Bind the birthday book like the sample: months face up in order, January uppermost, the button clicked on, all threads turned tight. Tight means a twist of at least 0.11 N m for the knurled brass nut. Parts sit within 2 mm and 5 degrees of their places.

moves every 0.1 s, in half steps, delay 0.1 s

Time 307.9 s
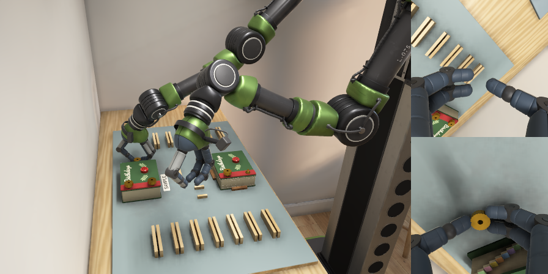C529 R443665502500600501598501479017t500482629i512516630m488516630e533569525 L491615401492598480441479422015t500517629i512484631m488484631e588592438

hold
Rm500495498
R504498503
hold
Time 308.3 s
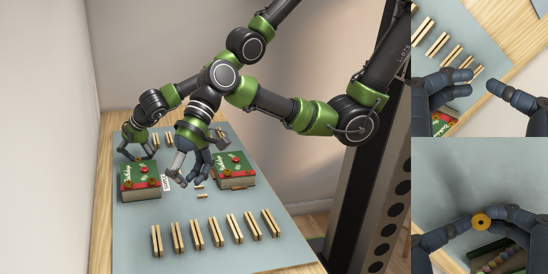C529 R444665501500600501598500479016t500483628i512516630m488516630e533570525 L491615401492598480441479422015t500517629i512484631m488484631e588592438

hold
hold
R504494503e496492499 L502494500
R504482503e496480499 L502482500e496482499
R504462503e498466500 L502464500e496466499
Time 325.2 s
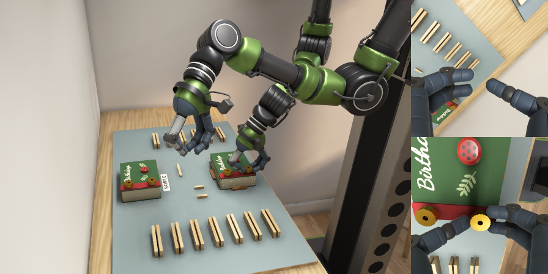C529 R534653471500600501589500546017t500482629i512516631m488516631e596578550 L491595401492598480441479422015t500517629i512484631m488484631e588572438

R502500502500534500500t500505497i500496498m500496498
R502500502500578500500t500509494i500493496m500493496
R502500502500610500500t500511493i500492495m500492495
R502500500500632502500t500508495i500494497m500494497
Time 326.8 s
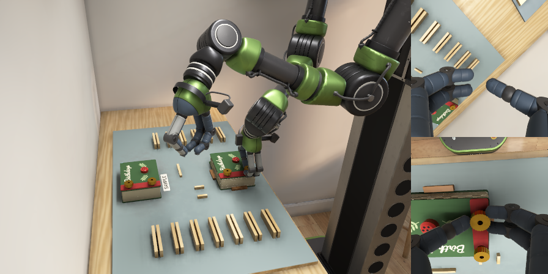C529 R534653471500600500541500409019t500480629i512517630m488516630e584575529 L492595401492598480441479422015t500517629i512484631m488484631e588572438

R502498502500356500500i500501500m500501500
R502498502500356502500
R502500502500356502500
R502500502500360500500
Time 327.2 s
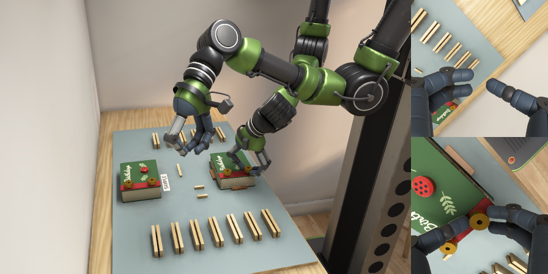C529 R534653471501600501596500472021t500479628i512517630m488518630e591578542 L492595401492598480441479422015t500517629i512484631m488484631e588572438

R502498502498370500500t500502502i500496501m500497501
R500498500498400502500t500503502m500496501
R500498500497438504500t500498501i500496500m500496500
R500498500498480502500i500500499m500498500
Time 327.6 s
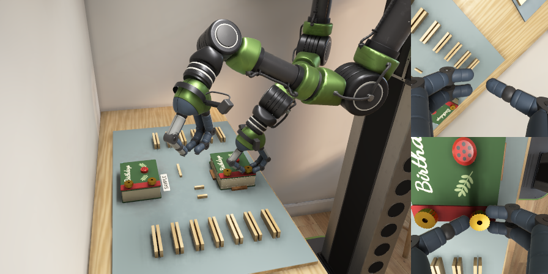C529 R534653471500600501590499543018t500481630i512516631m488516631e595578550 L491595401492598480441479422015t500517629i512484631m488484631e588572438

R502500502498516500500t500504498i500496498m500497499
R500500502500560500500t500510496i500493497m500495497
R502500502500598500500t500513493i500491495m500492495
R500500502500626500500t500508496i500494497m500494497
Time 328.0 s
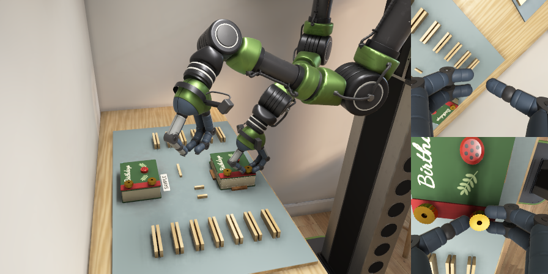C529 R534653471500600501596500529015t500482629i512514630m488514630e594578547 L492595401492598480441479422015t500517629i512484631m488484631e588572438

R500498502500638502500t500506497m500495498
R500498500502644502500t500507497m500494498
R502498500502644502500t500508496i500493497m500493497
R502498500502646500500t500509495i500492496m500493496
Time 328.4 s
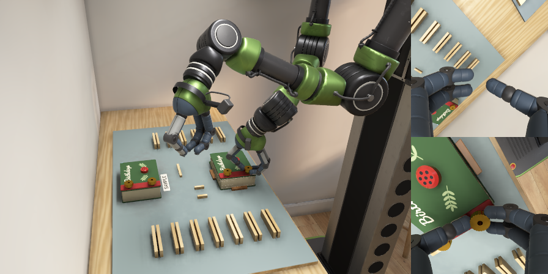C529 R534654471500600500586500449015t500482628i512514630m488514630e588576535 L492595401492598480441479422015t500517629i512484631m488484631e588572438

R502498502500644500500
R502496502502616500500
R502496502502578500500t500508496i500494497m500494497
R502496502502532498500t500503499i500497499m500497499
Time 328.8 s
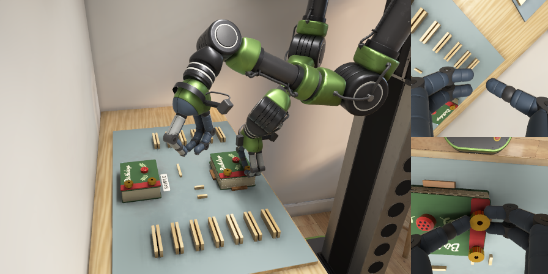C529 R534653472499600500524500403014t500482628i512514630m488514630e581574526 L491595401492598480441479422015t500517629i512484631m488484631e588572438

R502496502500494498500t500499500i500501500m500501500
R502498500500444498500t500498500i500502500m500502500
R502500500498400500500t500497500i500503500m500503500
R502498500500370500500
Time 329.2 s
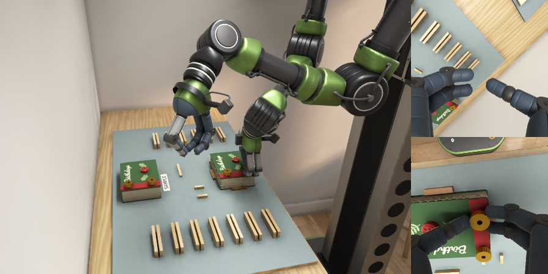C529 R534653471500600501534501406019t500480629i512516630m488515630e583574528 L492595401492598480441479422015t500517629i512484631m488484631e588572438

R502498502500358500500
R502498502500354500500m500501500
R502500502500354500500t500501500i500502500m500502500
R502500502500358502500m500502500
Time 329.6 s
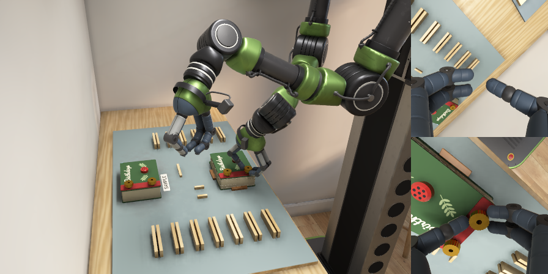C529 R534653471501600501593499464022t500478629i512518630m488517630e591577541 L492595401492598480441479422015t500517629i512484631m488484631e588572438

R502498502498364502500t500500501i500499500m500499500
R500498500498388502500t500504500i500495500m500495500
R498498500498422502500m500495500
R500498500498456502500t500505500i500495500m500495500
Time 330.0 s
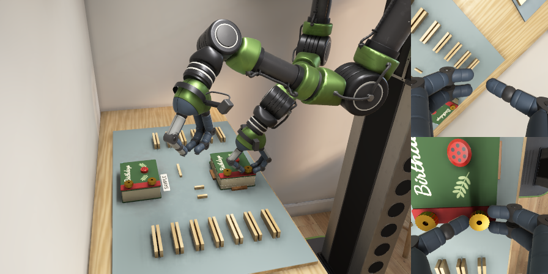C529 R534653471500600501592499539019t500480629i512517631m488516630e595578549 L491595401492598480441479422015t500517629i512484631m488484631e588572438

Rt500501500i500499500m500499500 L502498500
Rt500504498i500496498m500497498
R500500500500498500500t500508494i500493496m500494496
Rt500511493i500491495m500492496
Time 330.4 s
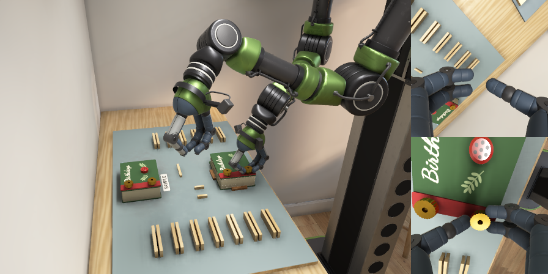C529 R534653471499600501586500551017t500482630i512516631m488515631e596578550 L491595401492598480441479422015t500517629i512484631m488484631e588572438

hold
Ri500491496
R502498502498508500500
R502498502498520500500m500492496
